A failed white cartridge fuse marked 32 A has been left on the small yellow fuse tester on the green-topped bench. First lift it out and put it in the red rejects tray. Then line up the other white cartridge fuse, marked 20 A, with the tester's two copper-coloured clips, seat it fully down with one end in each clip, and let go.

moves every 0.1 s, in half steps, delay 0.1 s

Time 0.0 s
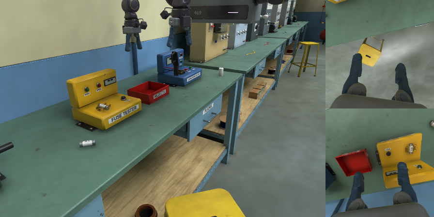C524 R466545510501600495446496416072e494437512 L515535467498600503589500546072e565457446

hold
B500501503
B500502512
B500504524
B500506535
B500508546
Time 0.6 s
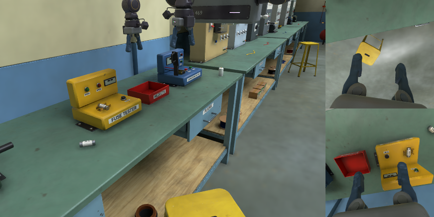C524 R468545505501600495450496414072e495437508 L519535464498600503587500550072e569457445

B500510555
B501511563
B501512569
B500513574
B500513576
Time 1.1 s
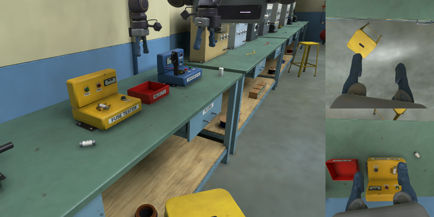C524 R480545478502600496471496404072e505437490 L539535451497600502573500568072e590457444

B500513577
B500513576
B500513572
B501512567
B501510561
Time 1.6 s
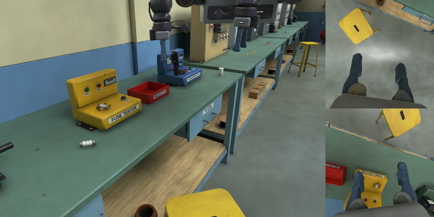C524 R503545452504600497499497400072e524437470 L567535442497600502551500586072e618457450

B500509553
B500508544
B500506533
B501504521
B500501510
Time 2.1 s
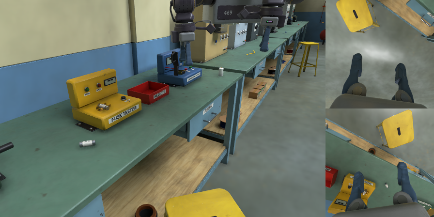C524 R519545439504600497516496401072e539437459 L585535440497600501535500594072e635457458

hold
hold
hold
hold
hold
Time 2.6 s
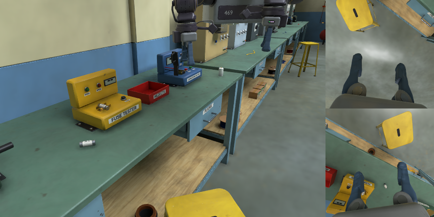C524 R520545439504600497517496402072e540437459 L586535440497600501534500594072e636457459

R500502500 L500502500
R500514500e500514500 L500514500e500514500
R500530500e500530500 L500530500e500532500
R500550500e499548497 L500550500e500548500
R500562500e498560492 L500562500e499558497
R500562500e497560493 L500562500e499558497
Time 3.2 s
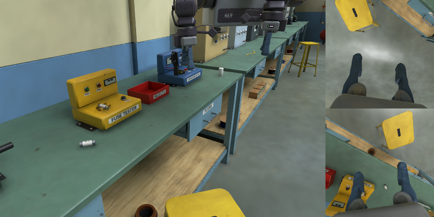C524 R520550438504600497517496402072e540441458 L586539440497600501534500594072e636461458

R500558500e498556496 L500558500e498556499
R500554500e500554500 L500554500e500554500
R500550500e502552504 L500550500e502552501
R500536500e505542511 L500536500e502542504
R500520500e503524509 L500520500
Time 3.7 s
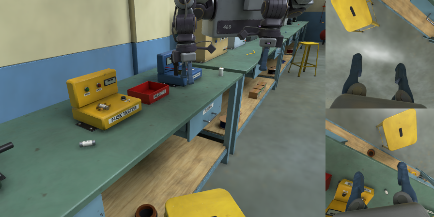C524 R520562438504600497517496402072e539453457 L586552440497600501534500594072e636473458

hold
hold
hold
hold
R492506502501496503500
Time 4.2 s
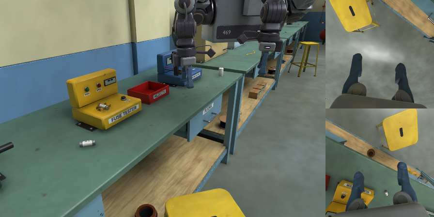C524 R520564438504600497517496402072e540456459 L586554440497600501534500594072e636476459

R477518501499488509500
R456534504499478516500
R434550508500464524500
R409562516501450534500
R385570526507434543500
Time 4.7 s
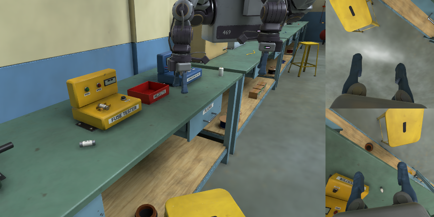C524 R512571439495600497531499405072e539460454 L586554440497600501534500594072e636476459

R364574540515418553500
R345570554524402560500
R331558567537388566500e482634437
R326542575551376571500e480646448
R325524579566364574500e480662462
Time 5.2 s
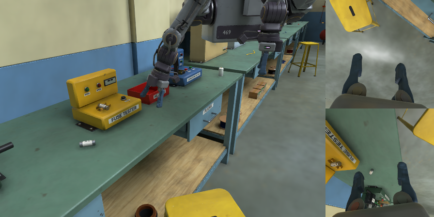C524 R482585449459591496577532445072e537481440 L586554440497600501534500594072e636476459

R337506580580356571500e479668478
R353492574593354570500e475672498
R375482567600356566500e474664514
R397478556604360561500e474654528
R420476550604366554500e473640540
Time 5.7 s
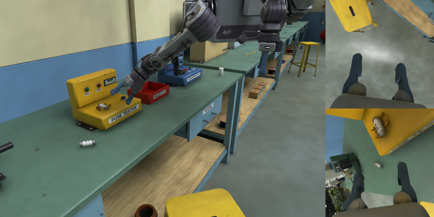C524 R451586464428568484550566555072e531514436 L586554440497600501534500594072e636476459

R441480540598378547500e473622547
R458484534590392539500e472602549
R472488527575408532500e474580545
R481492521559426523500e476558539
R489494517542448516500e481538528
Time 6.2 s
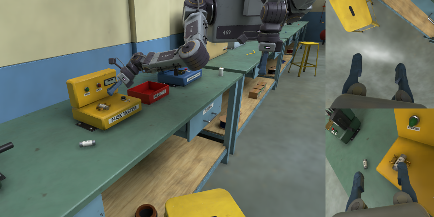C524 R440583472430563467470516594072e527540445 L586554440497600501534500594072e636476459

R495498511525470510500e487518515
Re492506504
R500500500
hold
R500500500500500500500
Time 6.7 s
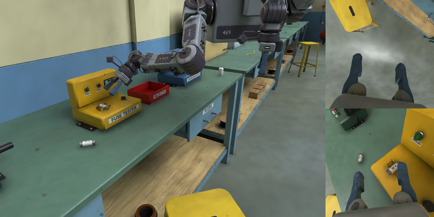C524 R439582474432564464453500588072e524545448 L586554440497600501534500594072e636476459

R500500500
R499502502500498500500
R492510504500490500500
R484520506501480498500
R476532510501468498500
R470540516501460498500
R468544519500454500500
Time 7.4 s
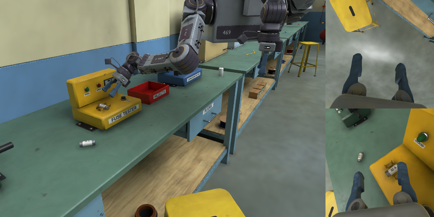C524 R437585475437565458444500583072e517544450 L586554440497600501534500594072e637476459

R465544520500454500500
R469548517500456500500
R474550516500462500500
R482552512500474500500
R491550506
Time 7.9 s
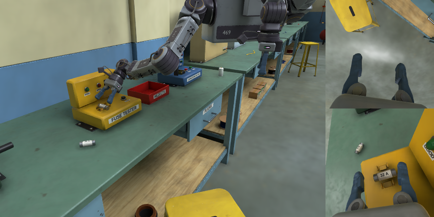C524 R430595478453565440421500561072e501548462 L586554440497600501534500594072e637476459

R497538501
hold
hold
hold
hold
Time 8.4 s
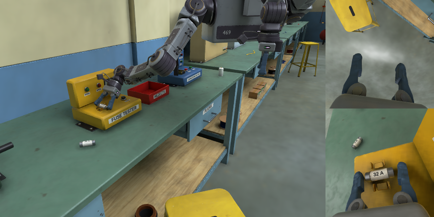C524 R429602479457564437418500557072e499551467 L586554440497600501534500594072e636476459

R502500501500500500460
R500500500500500500460
R500500500500500500460
R500500500500500500460
R500500500500500500460
R500500500500500500490
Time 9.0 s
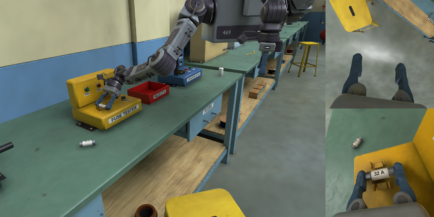C524 R429602479457565437418500557058e499551467 L586554440497600501534500594072e636476459

R500500500500500500490
R500500500500500500490
hold
hold
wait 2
R500470500
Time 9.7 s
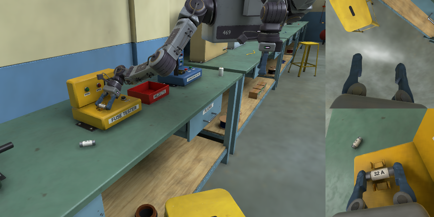C524 R429602479457565437418500557057e499551467 L586554440497600501534500594072e636476459

R500442500
R500426500
R500432500
R500452500
hold
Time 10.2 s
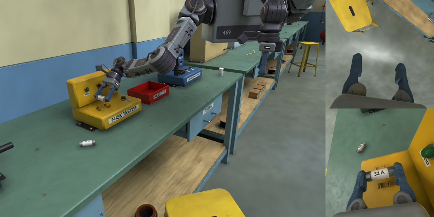C524 R429591479456565438418500557057e499548464 L586554440497600501534500594072e636476459

hold
hold
hold
R513500521501512498500
R527498545501522498500
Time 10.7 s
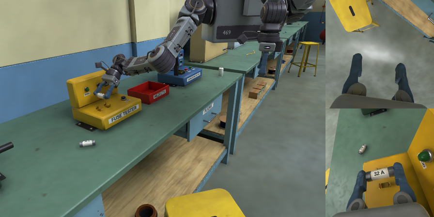C524 R429589479456565437418500557057e498547463 L586554440497600501534500594072e636476459

R542498567502534497500
R548498579502540497500
R552496586502544497500
R555496590502546497500
R554496592503546495500e486480495
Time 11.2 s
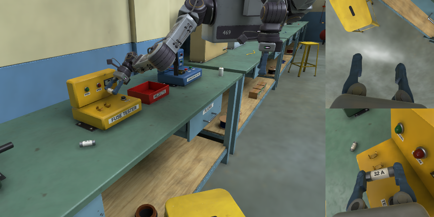C524 R438588494443566451435500576057e498544459 L586554440497600501534500594072e636476459

R552496594502548494500e484484502
R552498594502548494500e480486508
R550500594502548494500e475488515
R546502592503546492500e475494519
R545502591503546492500e480502523
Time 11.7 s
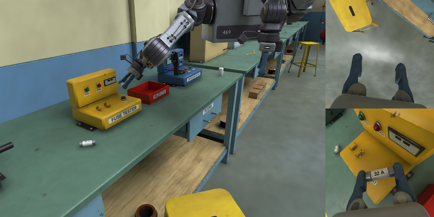C524 R449588513432568473464501593057e493539460 L586554440497600501534500594072e636476459

R542502591503546492500e486510524
R542502591501548491500e493518524
R539504592501548491500e500526524
R537506591502548489500e509536526
R534508589501546488500e521548526
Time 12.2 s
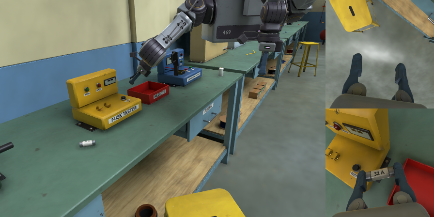C524 R458588531431572496497502600057e489541466 L586554440497600501534500594072e636476459

R534508586501546488500e535558526
R531512586501548488500
R529518585501548488500
R526530586499546487500
R525546585498544489500
